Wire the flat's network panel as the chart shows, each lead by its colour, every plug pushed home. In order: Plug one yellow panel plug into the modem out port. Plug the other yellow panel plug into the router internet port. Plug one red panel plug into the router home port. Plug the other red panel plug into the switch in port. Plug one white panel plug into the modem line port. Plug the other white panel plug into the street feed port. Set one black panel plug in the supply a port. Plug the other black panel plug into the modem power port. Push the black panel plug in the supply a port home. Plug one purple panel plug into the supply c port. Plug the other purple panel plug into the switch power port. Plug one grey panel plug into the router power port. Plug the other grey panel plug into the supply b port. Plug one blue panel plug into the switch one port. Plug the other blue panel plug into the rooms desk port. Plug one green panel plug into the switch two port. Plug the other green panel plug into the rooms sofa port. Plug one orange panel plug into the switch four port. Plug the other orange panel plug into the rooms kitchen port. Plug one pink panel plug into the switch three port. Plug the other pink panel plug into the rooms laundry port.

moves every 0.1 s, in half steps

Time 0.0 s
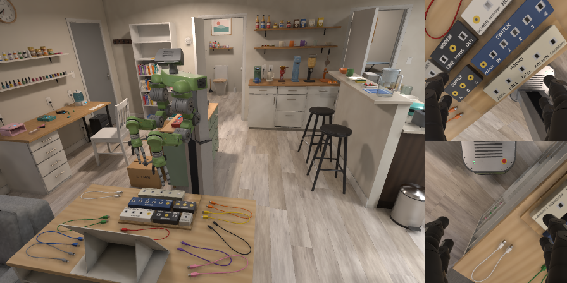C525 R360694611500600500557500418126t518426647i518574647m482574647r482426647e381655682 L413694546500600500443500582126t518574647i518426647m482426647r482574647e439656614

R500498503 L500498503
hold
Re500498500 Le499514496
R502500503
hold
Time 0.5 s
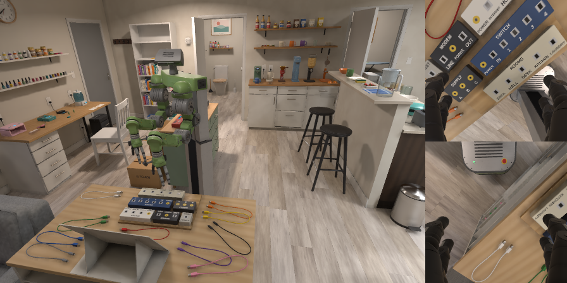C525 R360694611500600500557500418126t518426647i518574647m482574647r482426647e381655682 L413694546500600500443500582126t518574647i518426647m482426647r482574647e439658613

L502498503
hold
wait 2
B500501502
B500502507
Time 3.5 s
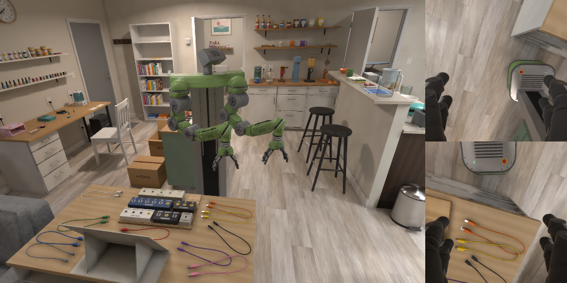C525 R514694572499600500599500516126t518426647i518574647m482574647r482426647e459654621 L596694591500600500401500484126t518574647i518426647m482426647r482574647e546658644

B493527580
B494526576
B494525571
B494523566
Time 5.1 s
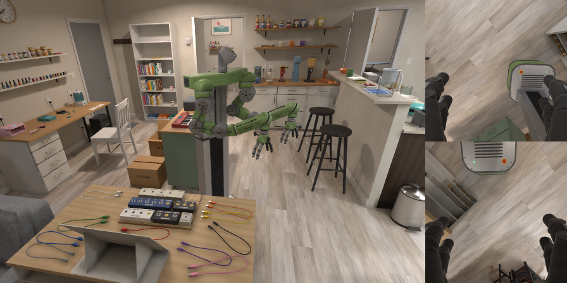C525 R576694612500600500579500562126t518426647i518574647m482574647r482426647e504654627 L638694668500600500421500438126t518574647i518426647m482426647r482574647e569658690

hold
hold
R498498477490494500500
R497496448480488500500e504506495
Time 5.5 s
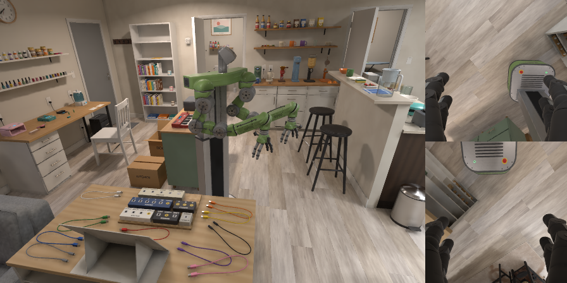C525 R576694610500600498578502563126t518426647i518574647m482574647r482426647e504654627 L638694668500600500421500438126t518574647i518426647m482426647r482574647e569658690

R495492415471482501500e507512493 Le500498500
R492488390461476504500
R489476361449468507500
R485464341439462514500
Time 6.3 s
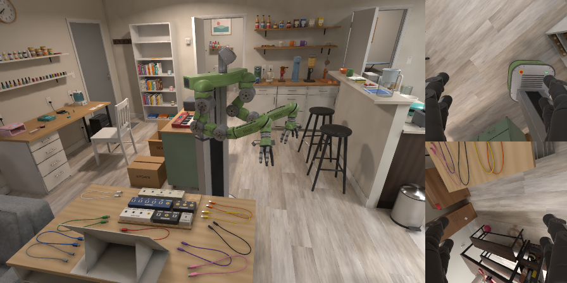C525 R571678553496574433537563568126t518426647i518574647m482574647r482426647e505657622 L638694668500600500421500438126t518574647i518426647m482426647r482574647e569658690

R466396367434466552500
R465388380434468559500
R468384397438472564500
R472382412441476569500
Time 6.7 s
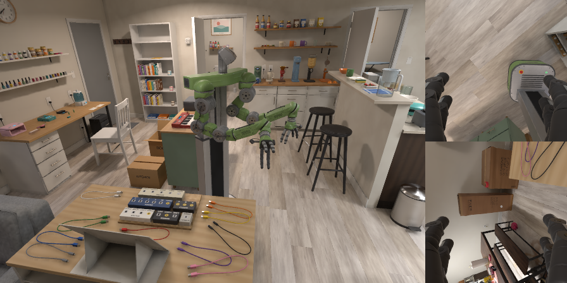C525 R564655527492536407492593537126t518426647i518574647m482574647r482426647e504658620 L638694668500600500421500438126t518574647i518426647m482426647r482574647e569658690

R478384427444482572500
R484388440446486576500
R491394453448488579500
R496400464452492581500
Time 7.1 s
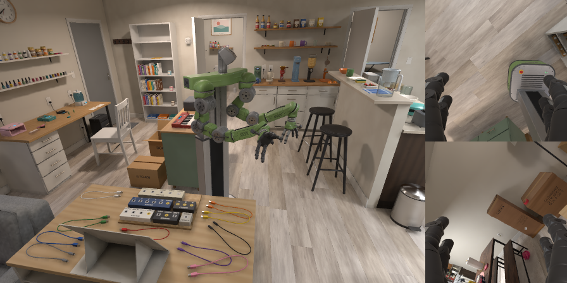C525 R562631514495496400442581500126t518426647i518574647m482574647r482426647e504658617 L638694668500600500421500438126t518574647i518426647m482426647r482574647e569658690

R503408473455496581500
R508416480455498581500
R514430485458500582500
R519442489459504584500
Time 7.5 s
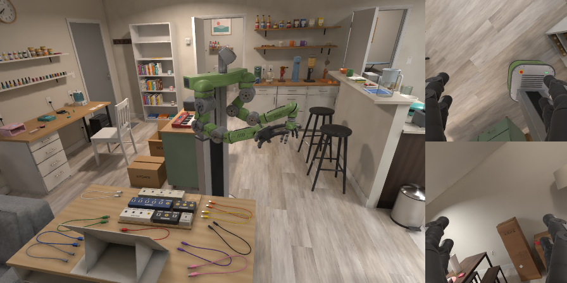C525 R564614509507467406408533481126t518426647i518574647m482574647r482426647e502658615 L638694668500600500421500438126t518574647i518426647m482426647r482574647e569658690

R524452493459506584500
R525464494461508582500
R528478495463510583500
R530490493465510584500
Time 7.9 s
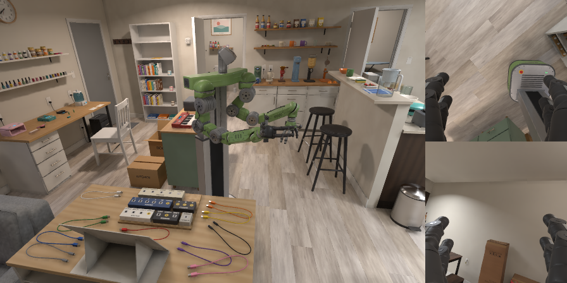C525 R570606508527452417405470487126t518426647i518574647m482574647r482426647e500657612 L638694668500600500421500438126t518574647i518426647m482426647r482574647e569658690

R527502493466510583500
R526516491466512583500
R523528488466512583500
R521538485469512584500
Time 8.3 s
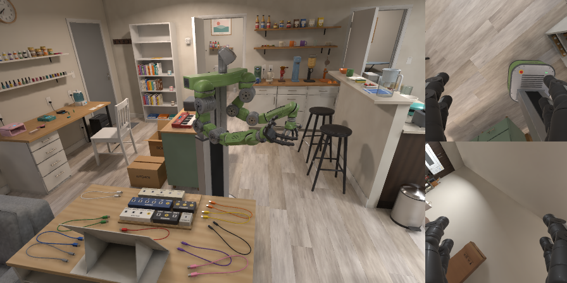C525 R577609506549455425439421508126t518426647i518574647m482574647r482426647e499657610 L638694668500600500421500438126t518574647i518426647m482426647r482574647e569658690

R513548481470512585500
R506558478470510585500
R497568475473510586500
R487576472474510587500
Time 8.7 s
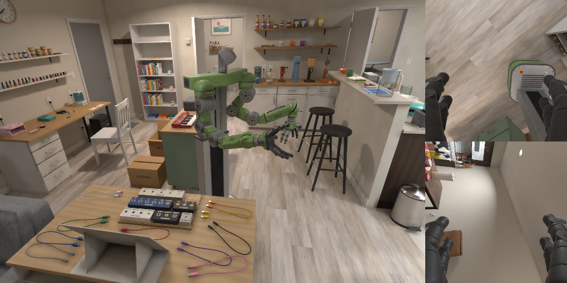C525 R580621501565474428495405530126t518426647i518574647m482574647r482426647e497662607 L638694668500600500421500438126t518574647i518426647m482426647r482574647e569658690

R476584470476508586500
R466590470478506587500
R453594469482504589500
R441596469484504590500
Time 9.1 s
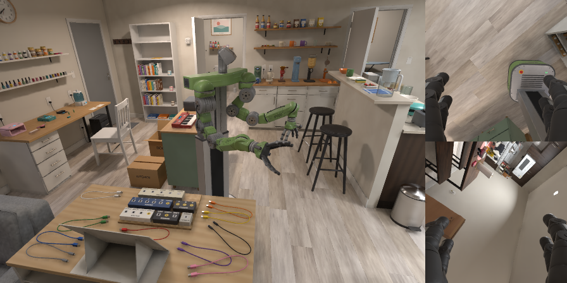C525 R573641495568504427552427544126t518426647i518574647m482574647r482426647e495663604 L638694668500600500421500438126t518574647i518426647m482426647r482574647e569658690

R425600468486502591500
R412600470491500590500
R397598476495498590500
R386596481499498592500
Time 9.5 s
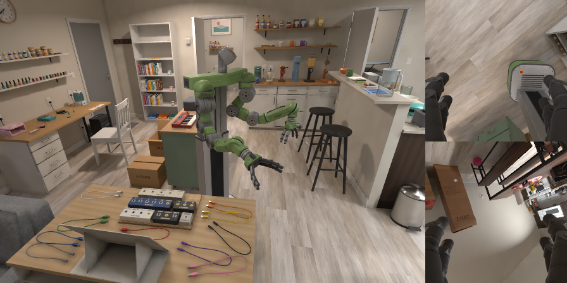C525 R556662488554538425584476549126t518426647i518574647m482574647r482426647e492663602 L638694668500600500421500438126t518574647i518426647m482426647r482574647e569658690

R370590487505496593500
R358582494508496590500
R346574505515494590500
R340568514521494588500
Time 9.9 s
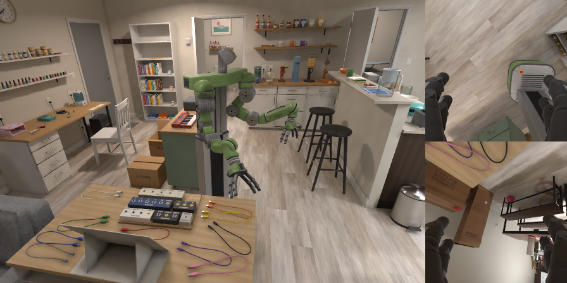C525 R526681486523567429580529553126t518426647i518574647m482574647r482426647e489662601 L638694668500600500421500438126t518574647i518426647m482426647r482574647e569658690

R334550523526494585500
R334540533531494581500
R333526546536496578500
R335514554541496574500
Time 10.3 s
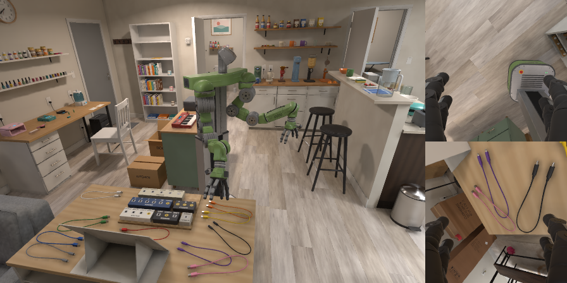C525 R491691493482581445551556566126t518426647i518574647m482574647r482426647e486660600 L638694668500600500421500438126t518574647i518426647m482426647r482574647e569658690

R339500564547496572500
R342488571552498569500
R349474581557502565500
R358462590560504560500
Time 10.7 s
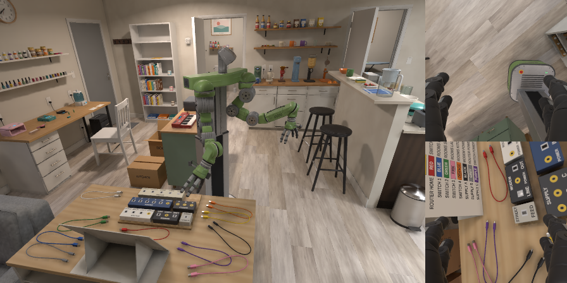C525 R457689508444578473523547585126t518426647i518574647m482574647r482426647e483658599 L638694668500600500421500438126t518574647i518426647m482426647r482574647e569658690

R375454590560506553500e487482495
R394450586557508545500
R420450574550508536500
R441456562541508527500
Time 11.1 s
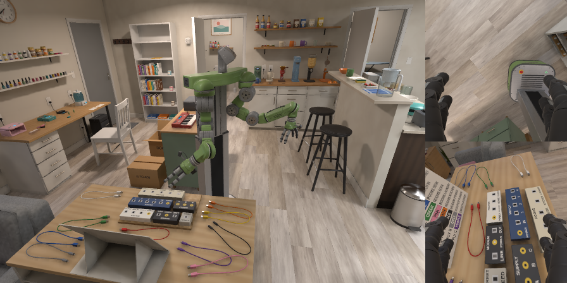C525 R434679525421561503516515598126t518426647i518574647m482574647r482426647e481656599 L637694668500600500421500438126t518574647i518426647m482426647r482574647e569658690

R458464547531508519500
R470474534522506514500
R484486519513504508500
hold
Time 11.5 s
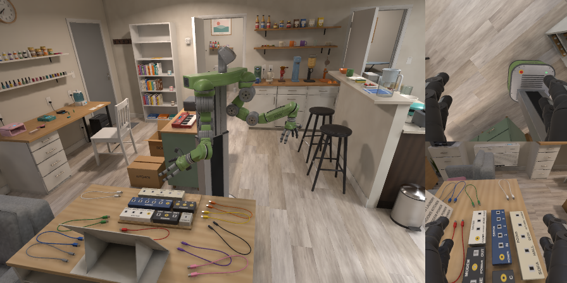C525 R427673533415551516519500598126t518426647i518574647m482574647r482426647e480655599 L637694668500600500421500438126t518574647i518426647m482426647r482574647e569658690

hold
hold
R500504503e500504500 L500504503e502508499
R500516503e500518500 L500516503e502522499
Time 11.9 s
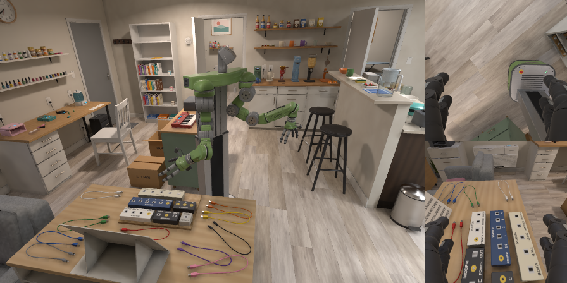C525 R427674533415550517519500598126t518426647i518574647m482574647r482426647e480655598 L637694667500600500421500438126t518574647i518426647m482426647r482574647e569658690

R500534503e500536500 L500534503e502536499
R501548502e500546500 L498548501e500548500
R500552500e500548500 L498554501e500552500
R498546501e500548500 L498548501e500548500
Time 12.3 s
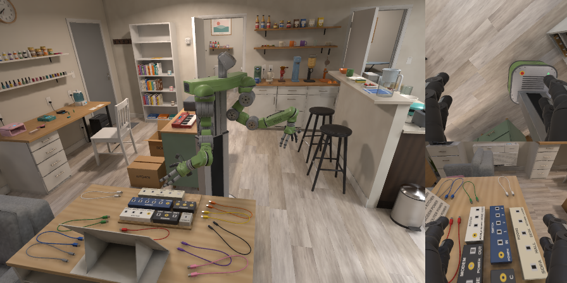C525 R427684533415550517519500598126t518426647i518574647m482574647r482426647e480664598 L637704667500600500421500438126t518574647i518426647m482426647r482574647e569667690

R500536503e499542498 L500536503e502538499
R500518503e500526500 L500518503
hold
hold
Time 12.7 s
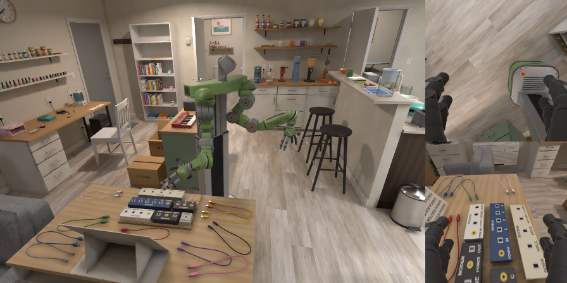C525 R427687533415550517519500598126t518426647i518574647m482574647r482426647e480669598 L637708668500600500421500438126t518574647i518426647m482426647r482574647e569672690

hold
hold
R503490505501498502500
R512488506503496505500
R529514509506490508500
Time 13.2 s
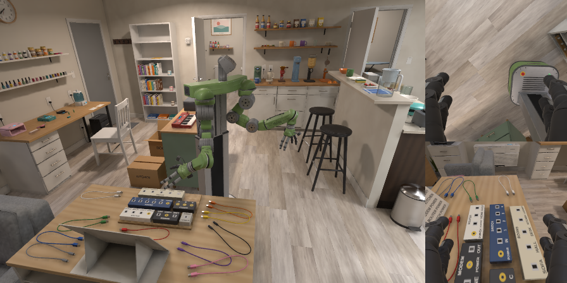C525 R428686533414549516518499598126t518426647i518574647m482574647r482426647e480669599 L637708667500600500421500438126t518574647i518426647m482426647r482574647e569672690

R547550511508486511500
R566576509509486513500
R582584505505488511500
R593582500503488508500
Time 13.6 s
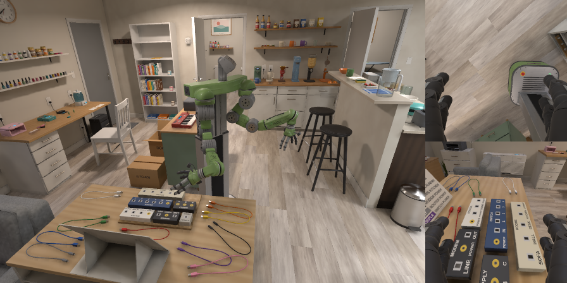C525 R441699534409541510509495600126t518426647i518574647m482574647r482426647e484675604 L637708668500600500421500438126t518574647i518426647m482426647r482574647e569672690

R600574495502488503500
R606564490501488502500
R611556487497490500500
R614546485496490498500
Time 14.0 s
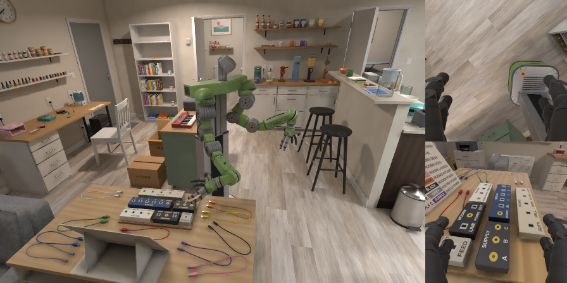C525 R463712532407538502500495600126t518426647i518574647m482574647r482426647e492677602 L637708668500600500421500438126t518574647i518426647m482426647r482574647e569672690

R615540482495490496500
R606536480495488496500
R595532481494490495500
R574532486495494493500
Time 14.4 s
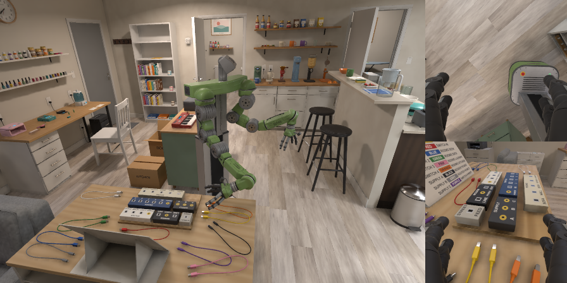C525 R485720528408539494493499600126t518426647i518574647m482574647r482426647e503676596 L638708668500600500421500438126t518574647i518426647m482426647r482574647e569672690

R553534489497496495500
R530536493
R515528497
R504518499
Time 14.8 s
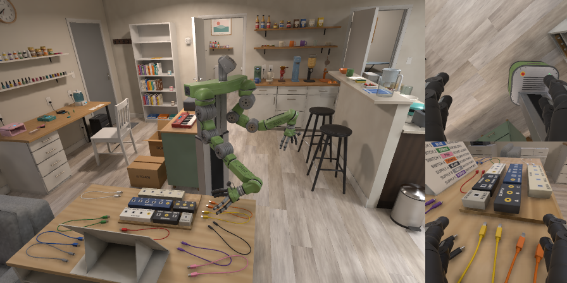C525 R493727527409540492491500600126t518426647i518574647m482574647r482426647e509675591 L638708668500600500421500438126t518574647i518426647m482426647r482574647e569672690

hold
hold
hold
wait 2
R497498502
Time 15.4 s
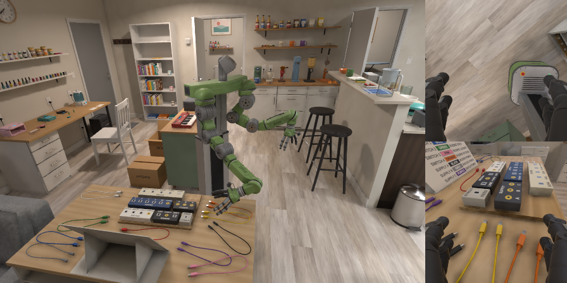C525 R493728527409541492491500600126t518426647i518574647m482574647r482426647e509675591 L638708668500600500421500438126t518574647i518426647m482426647r482574647e569672690

hold
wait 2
R498498501t500492496i500509496m500494500r500506500
Rm500480505r500520505
Rm500469506r500531506
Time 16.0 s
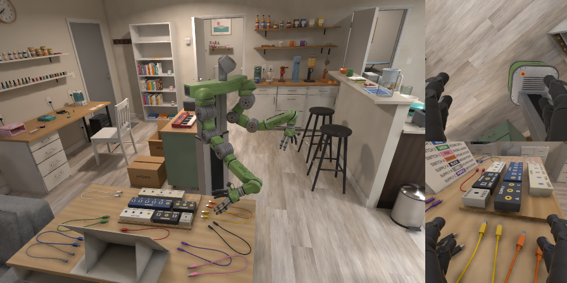C525 R493728527409541492491500600126t518420644i518580644m482566648r482434648e509675591 L638708668500600500421500438126t518574647i518426647m482426647r482574647e569672690

Rm500469504r500531504
Rm500470500r500530500
Rt500499500m500478498r500522498
Rm500484496r500516496
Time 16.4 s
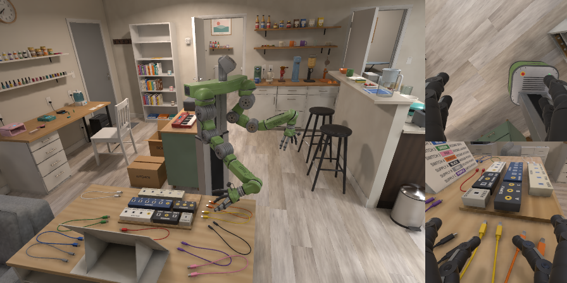C525 R493728527409541492491500600126t518418643i518582643m482529651r482471651e509675591 L638708668500600500421500438126t518574647i518426647m482426647r482574647e569672690

Rm500489495r500511495
hold
hold
hold
